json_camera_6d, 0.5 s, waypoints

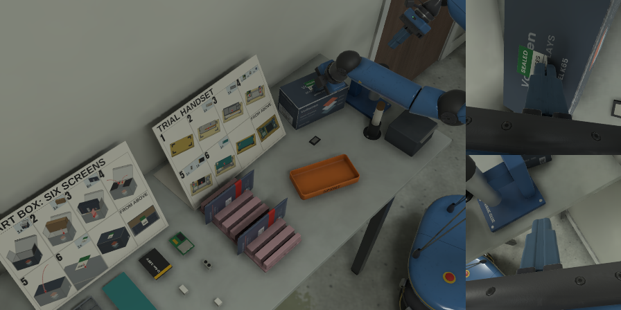R 551 -382 1856, -64 65 41, -39 -73 56, 0. L 280 -225 1776, -25 18 95, 43 90 -6, 0. Base. Camera 1390, 0 -61 -79
{"right": {"position": [0.551, -0.382, 1.856], "rotation": [-0.663, -0.200, -0.721, -0.387, -0.734, 0.559], "gripper": 0.000}, "left": {"position": [0.280, -0.225, 1.776], "rotation": [0.869, -0.390, 0.304, 0.427, 0.902, -0.062], "gripper": 0.000}, "base": [0.000, 0.000, 0.000]}

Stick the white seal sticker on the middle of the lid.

{"right": {"position": [0.552, -0.382, 1.856], "rotation": [-0.663, -0.200, -0.721, -0.387, -0.734, 0.559], "gripper": 0.002}, "left": {"position": [0.280, -0.226, 1.777], "rotation": [0.873, -0.384, 0.301, 0.420, 0.905, -0.065], "gripper": 0.000}, "base": [0.000, 0.000, 0.000]}
